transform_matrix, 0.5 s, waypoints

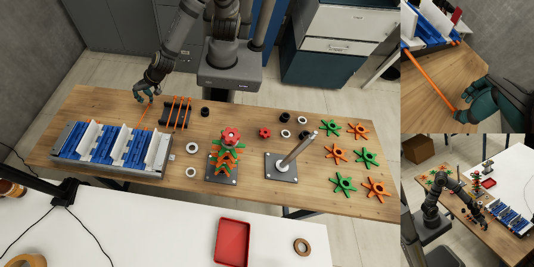R 336 -292 32, 6 0 -100, -1 -100 0, 25, tips 12 14 105, 18 52 105, 4 53 105. Base. Camera 818 16 652, -50 -8 -86, -15 99 0
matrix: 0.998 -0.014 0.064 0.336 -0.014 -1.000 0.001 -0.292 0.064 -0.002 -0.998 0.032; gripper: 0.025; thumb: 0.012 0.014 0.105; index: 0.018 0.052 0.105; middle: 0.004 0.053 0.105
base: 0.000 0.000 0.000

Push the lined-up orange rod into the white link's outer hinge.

matrix: 1.000 -0.005 0.003 0.310 -0.005 -1.000 -0.003 -0.262 0.003 0.003 -1.000 0.016; gripper: 0.000; thumb: 0.014 0.040 0.099; index: 0.017 0.042 0.101; middle: 0.004 0.047 0.103
